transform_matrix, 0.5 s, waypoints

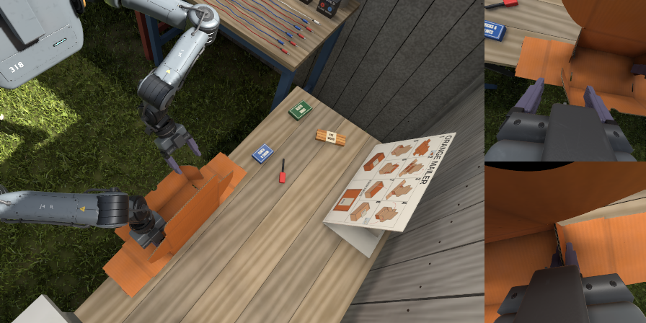R 649 -132 20, 40 -1 -92, -2 -100 0, 6. L 536 106 104, 61 0 -79, 1 -100 0, 80. Base. Camera 893 -192 1025, -21 41 -89, 77 63 10
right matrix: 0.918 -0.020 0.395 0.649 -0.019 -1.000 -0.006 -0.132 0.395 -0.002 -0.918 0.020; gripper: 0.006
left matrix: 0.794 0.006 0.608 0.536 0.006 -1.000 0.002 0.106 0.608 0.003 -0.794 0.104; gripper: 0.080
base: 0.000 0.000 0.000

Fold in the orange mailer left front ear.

right matrix: 0.912 -0.021 0.410 0.646 -0.019 -1.000 -0.008 -0.133 0.410 -0.001 -0.912 0.010; gripper: 0.000
left matrix: 0.802 0.006 0.597 0.559 0.007 -1.000 0.001 0.103 0.597 0.003 -0.802 0.066; gripper: 0.059
